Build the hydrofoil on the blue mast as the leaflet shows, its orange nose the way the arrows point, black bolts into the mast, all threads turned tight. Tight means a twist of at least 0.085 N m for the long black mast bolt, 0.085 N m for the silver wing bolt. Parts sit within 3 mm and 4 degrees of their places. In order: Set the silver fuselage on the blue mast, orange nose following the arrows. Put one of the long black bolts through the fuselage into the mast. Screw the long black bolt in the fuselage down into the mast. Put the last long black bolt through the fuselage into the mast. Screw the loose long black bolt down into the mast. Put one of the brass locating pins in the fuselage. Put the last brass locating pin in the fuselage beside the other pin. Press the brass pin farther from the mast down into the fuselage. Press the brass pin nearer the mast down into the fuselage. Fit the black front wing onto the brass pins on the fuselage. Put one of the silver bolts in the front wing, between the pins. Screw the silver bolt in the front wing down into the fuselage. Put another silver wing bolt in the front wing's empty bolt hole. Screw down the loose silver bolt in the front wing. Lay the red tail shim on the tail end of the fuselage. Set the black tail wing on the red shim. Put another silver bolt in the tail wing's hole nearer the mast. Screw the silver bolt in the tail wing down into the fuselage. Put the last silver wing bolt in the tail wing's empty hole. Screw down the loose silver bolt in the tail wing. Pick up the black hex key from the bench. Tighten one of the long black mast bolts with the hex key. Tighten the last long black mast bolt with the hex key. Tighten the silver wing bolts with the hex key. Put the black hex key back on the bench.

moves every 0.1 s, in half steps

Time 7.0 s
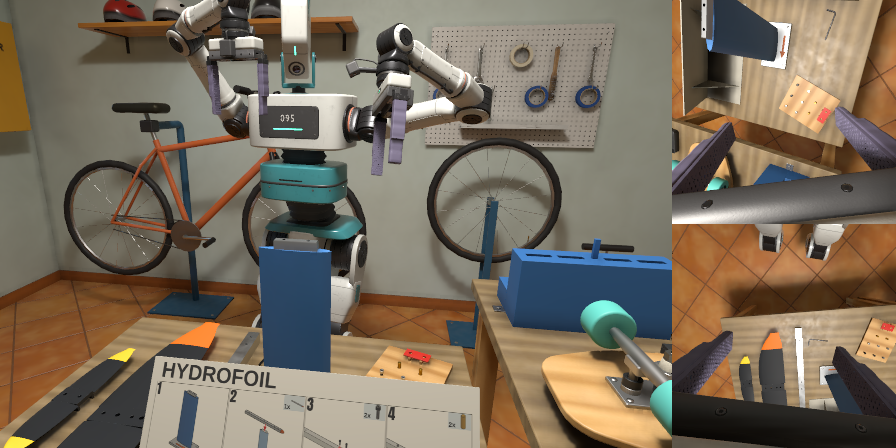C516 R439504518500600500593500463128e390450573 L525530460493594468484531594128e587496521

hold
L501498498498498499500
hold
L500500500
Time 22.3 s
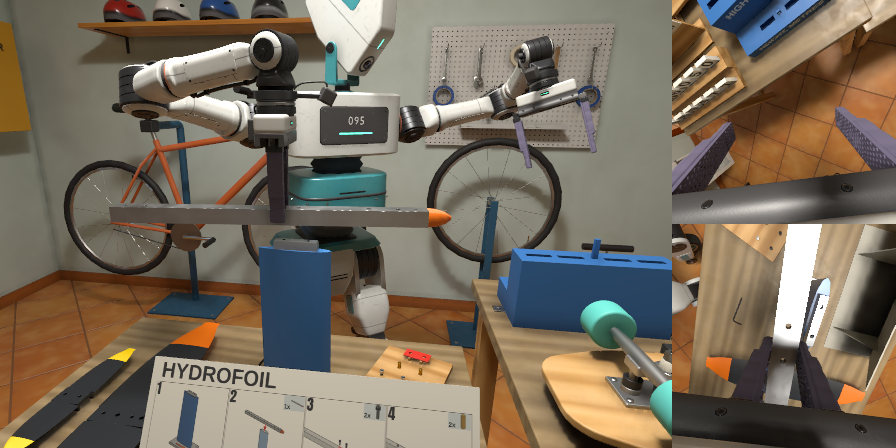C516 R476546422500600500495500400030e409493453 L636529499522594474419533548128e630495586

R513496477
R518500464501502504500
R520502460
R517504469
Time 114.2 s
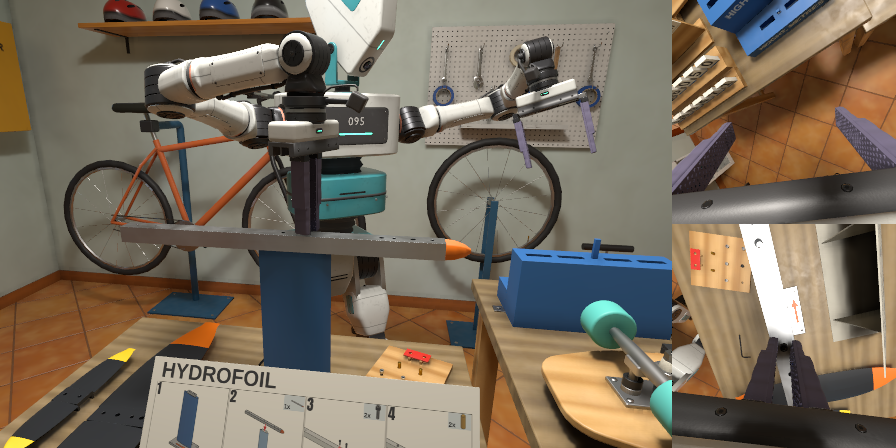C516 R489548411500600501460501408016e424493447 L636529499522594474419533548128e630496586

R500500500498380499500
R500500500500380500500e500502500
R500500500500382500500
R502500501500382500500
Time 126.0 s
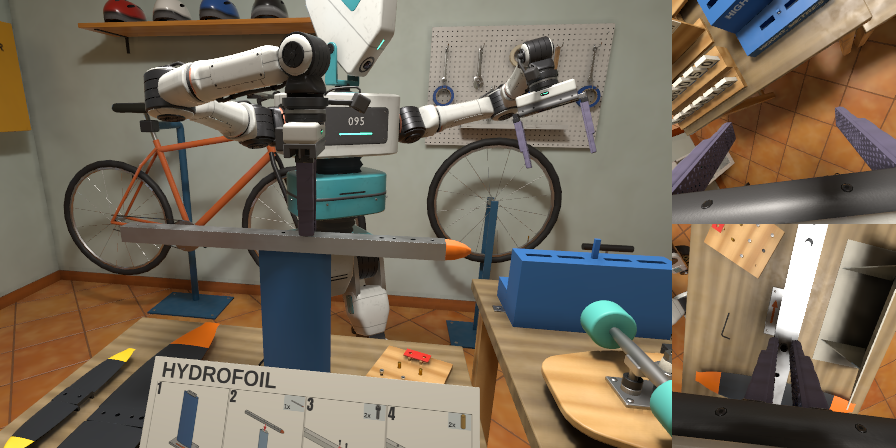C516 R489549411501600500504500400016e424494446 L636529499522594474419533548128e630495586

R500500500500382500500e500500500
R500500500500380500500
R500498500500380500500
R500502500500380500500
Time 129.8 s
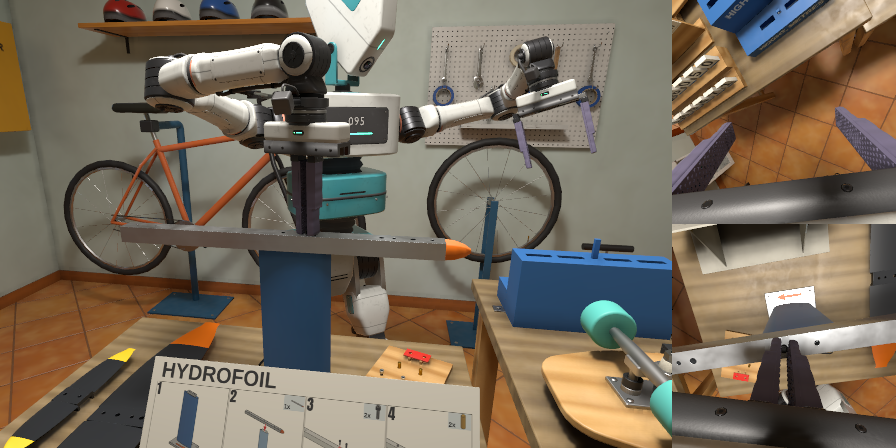C516 R489549411500600500415500553009e424490448 L636529499522594474419533548128e630495586

R499500502502620501500
R499500502502620501510e503486503
R499500502502618501507
R499500502501602502500
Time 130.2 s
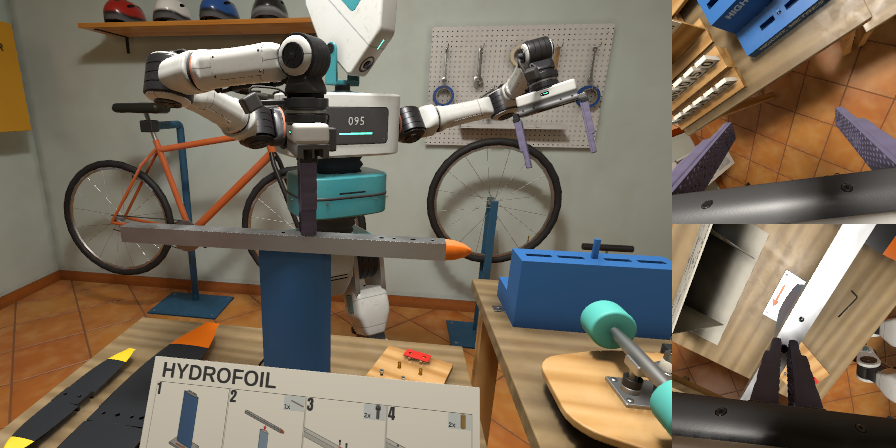C516 R489549411501600500488500599009e424487448 L636529499522594474419533548128e630495586

R500500500500520500500
R500500500500432500500
R498500499500388500500
R500500500500380500500e501506498
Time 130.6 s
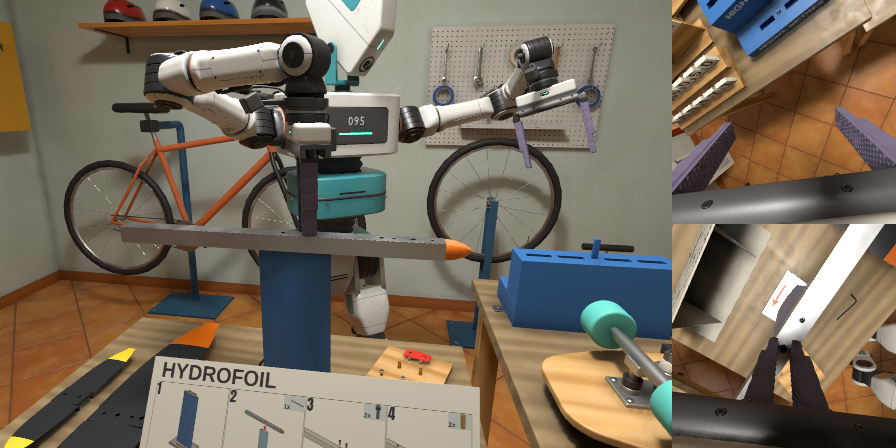C516 R489549411500600500462500593016e424489448 L636529500522594474419533548128e630495586

R500500500500380500500
R500498500500380500500
R500500500500380500500
R500502500501380498500
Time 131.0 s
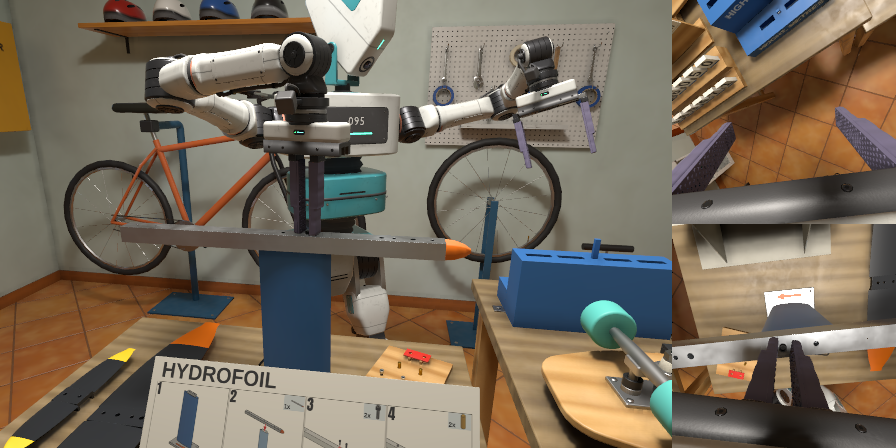C516 R489549411500600501404500528016e424491447 L636529500522594474419533548128e630495586

R500500500499380498500e498504499
R500500500498380499500
R500500500500380500500
R500500500500380500500
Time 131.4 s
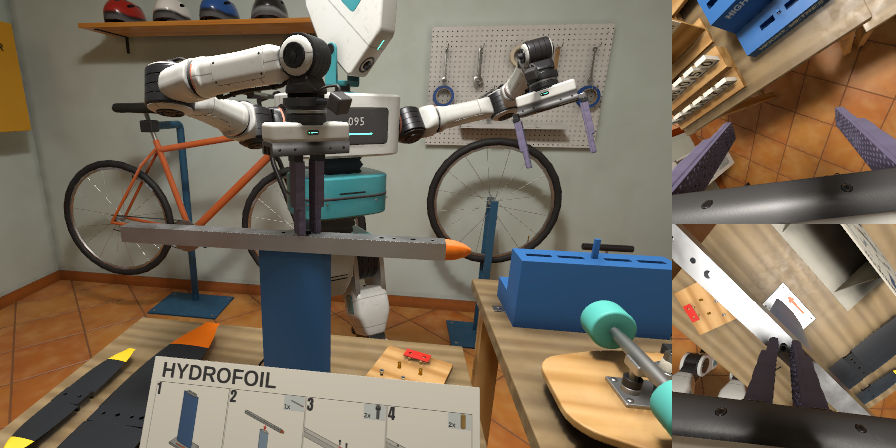C516 R489549411500600500418500442016e424492447 L636529500522594474419533548128e630496586

R500500500500380500500
R500500500500380500500e500500500
R500500500501380498500
R500500500501380498500
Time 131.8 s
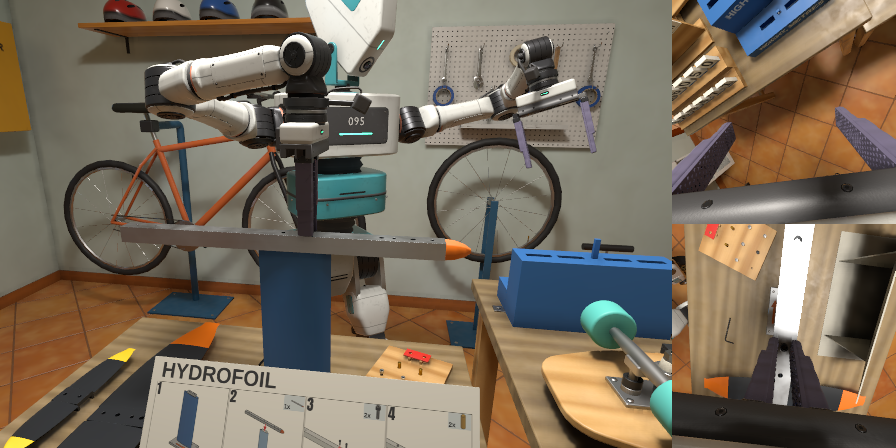C516 R489549411500600500494500400016e424493447 L636529499522594474419533548128e630495586

R500502500500380500500
R500500500500380500500
R500500500500380500500
R500500500500380500500e500502500
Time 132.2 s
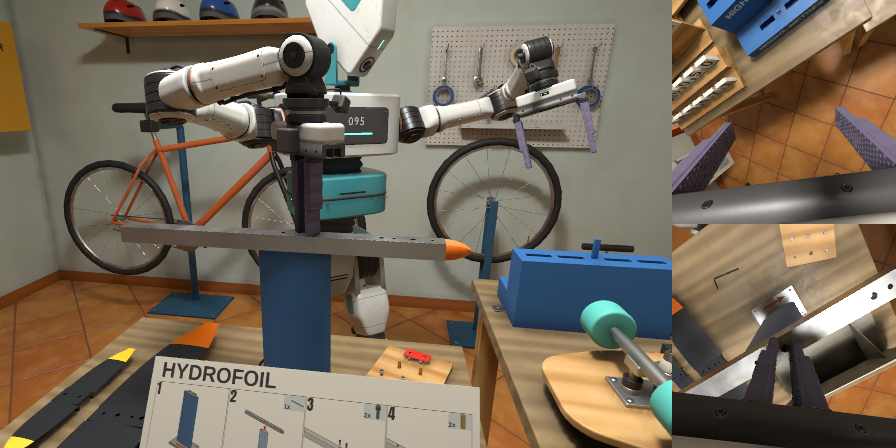C516 R489549411500600501574500433016e424496446 L636529499522594474419533548128e630495586

R500500500500380500500
R502498501500380500484
R500500500500380500500
R500502500500388500500
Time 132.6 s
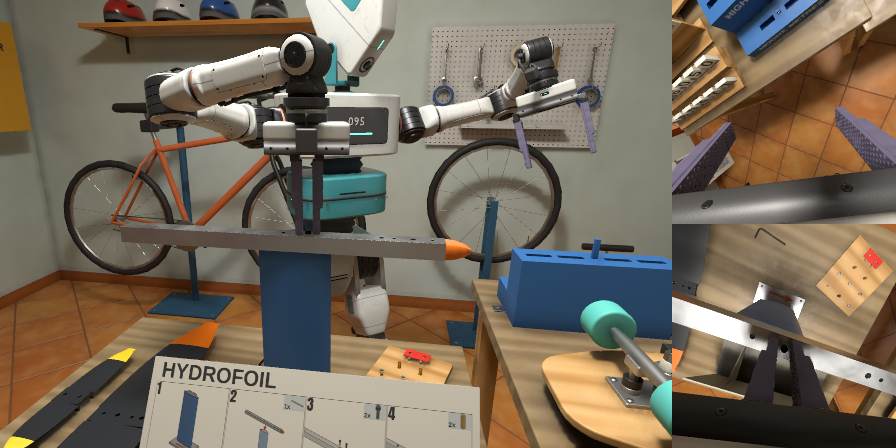C516 R489549411500600501599500517016e424497446 L636529500522594474419533548128e630496586

R500500500501430498500
R498500499500474500500
hold
hold
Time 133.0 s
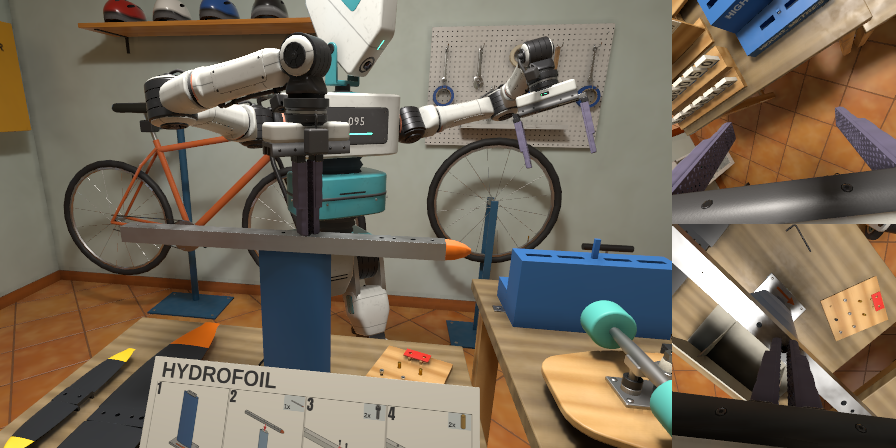C516 R489549411500600501588500547008e425498445 L636529500522594474419533548128e630496586

hold
hold
R498500499500550500500e497488503
R498500499500600500500
R498500499500620500500
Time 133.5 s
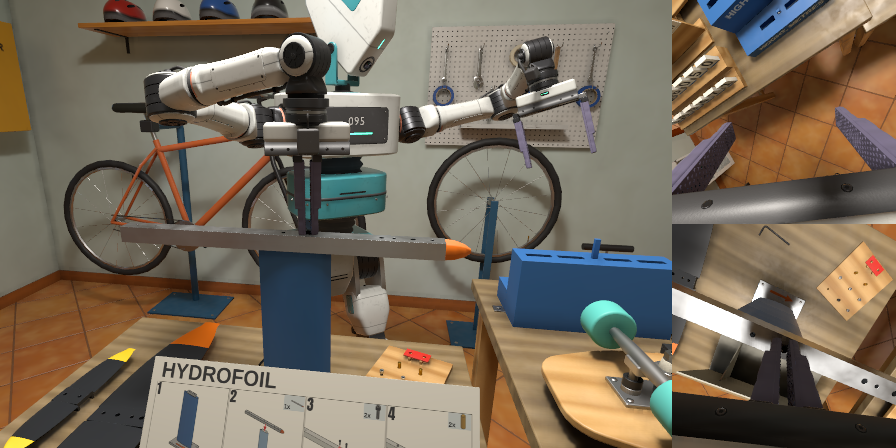C516 R489549411501600500600499502008e424496446 L636529500522594474419533548128e630495586

R498500499499622502500
R498500499499622502500
R498500499500620500500
R498500499500620500500e497490503
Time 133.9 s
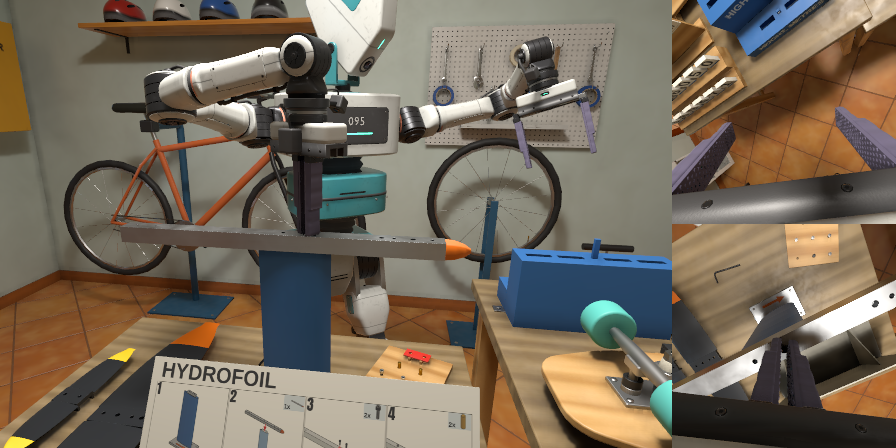C516 R489549411501600500564500423008e424496446 L636529499522594474419533548128e630495586

R498500499502622501500
R496500499502622501500
R496500499501622502500
R496500501499622502500e499486504
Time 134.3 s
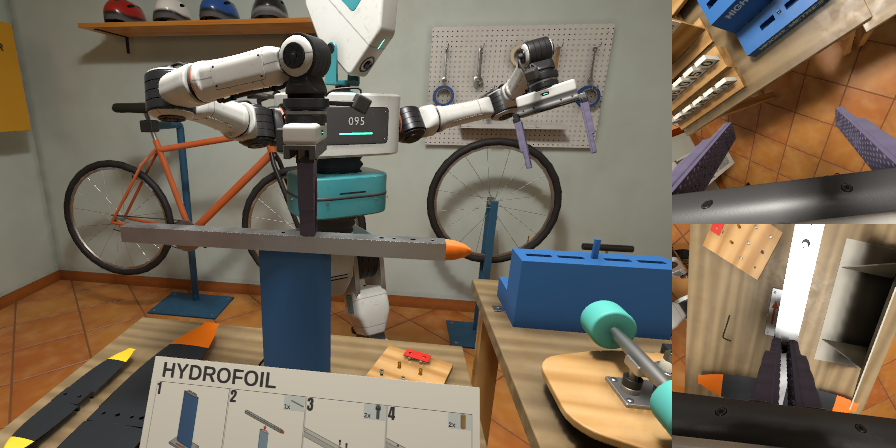C516 R489549411501600501479501402008e424494446 L636529500522594474419533548128e630495586

R496500501499622502500
R498500501499620502500
R498500501501620502500
R498500501502622501500
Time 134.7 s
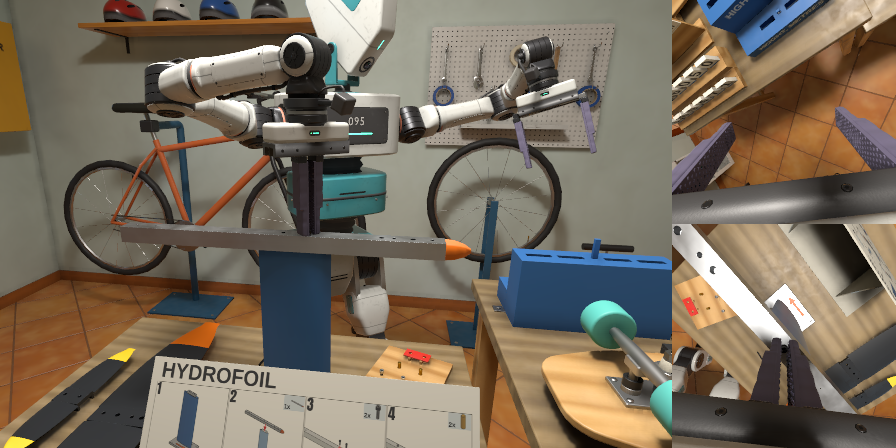C516 R489549411500600500411500455008e424492447 L636529499522594474419533548128e630495586

R498500501502622501500
R498500501502620501500e499486504
R498500501501620502500
R498500501501622502500
